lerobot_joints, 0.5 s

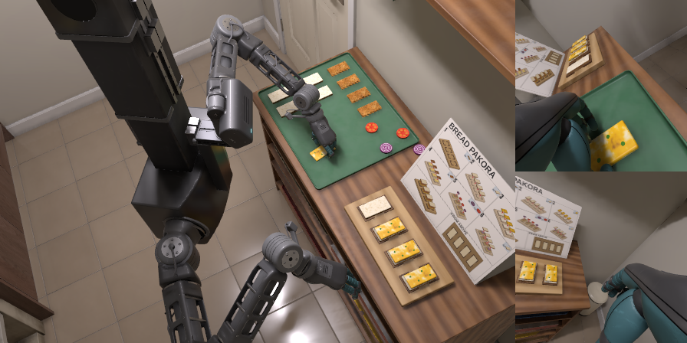R joints 90 68 -58 128 -102 96 -124, 451 -251 1134, 0 0 -100, 100 0 0, 96, tips 15 -12 123, 21 106 124, 4 106 125, -13 107 122. L joints 76 106 -106 133 89 -32 -26, 329 354 815, -1 1 -100, -71 70 1, 33, tips 15 -13 111, 16 -79 110, 6 -44 74, -10 -40 66. Torso joints 283. Base. Camera 541 -691 2404, -23 49 -84, 97 21 -14
{"right_j1.pos": 90.2, "right_j2.pos": 67.8, "right_j3.pos": -58.2, "right_j4.pos": 127.9, "right_j5.pos": -102.1, "right_j6.pos": 95.7, "right_j7.pos": -124.3, "right_grip.pos": 100, "right_thumb_x.pos": 14.9, "right_thumb_y.pos": -12.1, "right_thumb_z.pos": 123.1, "right_index_x.pos": 21.1, "right_index_y.pos": 105.7, "right_index_z.pos": 124.2, "right_middle_x.pos": 3.9, "right_middle_y.pos": 106.3, "right_middle_z.pos": 125.3, "right_ring_x.pos": -12.6, "right_ring_y.pos": 106.7, "right_ring_z.pos": 121.6, "left_j1.pos": 76.4, "left_j2.pos": 106.4, "left_j3.pos": -106.4, "left_j4.pos": 132.8, "left_j5.pos": 88.7, "left_j6.pos": -31.8, "left_j7.pos": -26.2, "left_grip.pos": 35, "left_thumb_x.pos": 15.3, "left_thumb_y.pos": -13.4, "left_thumb_z.pos": 110.5, "left_index_x.pos": 15.7, "left_index_y.pos": -79.4, "left_index_z.pos": 110.3, "left_middle_x.pos": 6.5, "left_middle_y.pos": -44.0, "left_middle_z.pos": 74.0, "left_ring_x.pos": -9.7, "left_ring_y.pos": -40.1, "left_ring_z.pos": 66.1, "t1.pos": 282.6, "forward.pos": 0.0, "left.pos": 0.0, "turn_left.pos": 0.0}

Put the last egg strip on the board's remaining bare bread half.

{"right_j1.pos": 90.2, "right_j2.pos": 67.9, "right_j3.pos": -58.2, "right_j4.pos": 127.9, "right_j5.pos": -102.1, "right_j6.pos": 95.7, "right_j7.pos": -124.3, "right_grip.pos": 100, "right_thumb_x.pos": 14.9, "right_thumb_y.pos": -12.0, "right_thumb_z.pos": 123.1, "right_index_x.pos": 21.1, "right_index_y.pos": 105.6, "right_index_z.pos": 124.2, "right_middle_x.pos": 3.9, "right_middle_y.pos": 106.3, "right_middle_z.pos": 125.3, "right_ring_x.pos": -12.6, "right_ring_y.pos": 106.7, "right_ring_z.pos": 121.6, "left_j1.pos": 75.3, "left_j2.pos": 105.0, "left_j3.pos": -107.7, "left_j4.pos": 131.7, "left_j5.pos": 87.3, "left_j6.pos": -29.6, "left_j7.pos": -25.9, "left_grip.pos": 26, "left_thumb_x.pos": 16.0, "left_thumb_y.pos": -20.1, "left_thumb_z.pos": 105.9, "left_index_x.pos": 16.5, "left_index_y.pos": -72.7, "left_index_z.pos": 106.7, "left_middle_x.pos": 6.5, "left_middle_y.pos": -44.0, "left_middle_z.pos": 72.5, "left_ring_x.pos": -9.7, "left_ring_y.pos": -40.1, "left_ring_z.pos": 64.1, "t1.pos": 282.6, "forward.pos": 0.0, "left.pos": 0.0, "turn_left.pos": 0.0}
